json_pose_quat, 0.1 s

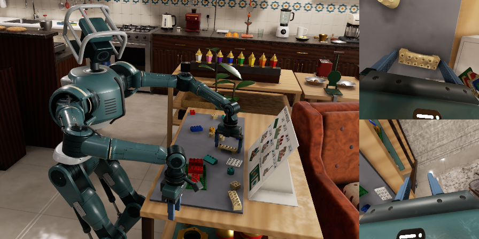R 524 -379 85, 0 0 -100, -5 -100 0, 43. L 601 251 30, 0 0 -100, 98 -19 0, 109. Base. Camera 790 -1253 811, -26 88 -39, 95 30 3
{"right": {"position": [0.524, -0.379, 0.085], "rotation": [0.001, -1.000, 0.027, -0.002], "gripper": 0.043}, "left": {"position": [0.601, 0.251, 0.030], "rotation": [0.002, -0.772, -0.635, 0.001], "gripper": 0.109}, "base": [0.000, 0.000, 0.000]}

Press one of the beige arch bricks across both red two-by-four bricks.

{"left": {"gripper": 0.085}}
